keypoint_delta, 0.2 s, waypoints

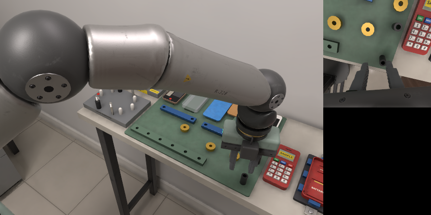R 170 525 384, -1 100 0, 97 1 -25, 32. Base. Camera 1439, -2 66 75, 100 4 0

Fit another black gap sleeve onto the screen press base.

R509503493502500500502500500 B500500500
